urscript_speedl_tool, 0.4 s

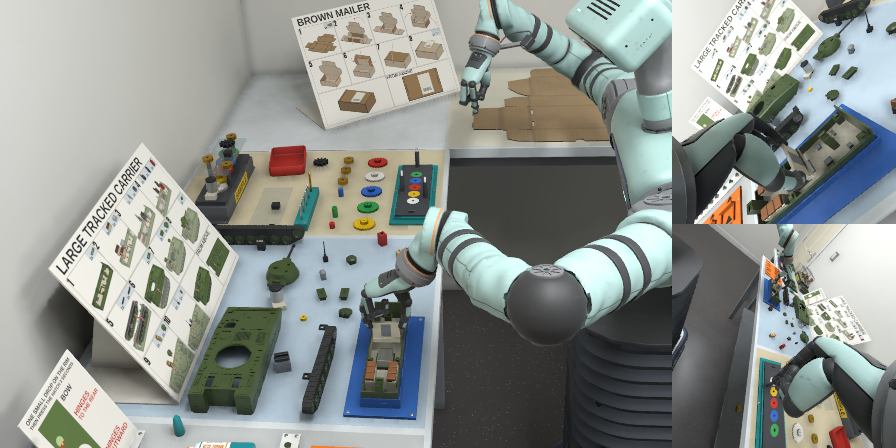R 228 718 1605, 0 100 0, -66 0 -75, 0, tips 18 37 68, 15 40 104, 5 36 62. L 7 841 1071, -1 100 0, 99 1 -13, 26, tips 12 -13 104, 12 -64 105, 5 -38 53. Base. Camera 919, -4 52 85, 100 9 0

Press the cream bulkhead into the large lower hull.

speedl(in_tool([0.000, 0.000, 0.000, 0.00, 0.00, 0.00]), a=5) # right
rq_move(255) # right
set_thumb([0.000, 0.000, 0.000]) # right
set_index([0.000, 0.000, 0.000]) # right
set_middle([0.000, 0.000, 0.000]) # right
speedl(in_tool([-0.001, -0.001, 0.010, -0.01, 0.02, 0.00]), a=5) # left
rq_move(223) # left
set_thumb([0.000, 0.000, 0.000]) # left
set_index([0.000, 0.000, 0.000]) # left
set_middle([0.000, 0.000, 0.000]) # left
set_base([0.000, 0.000, 0.000])
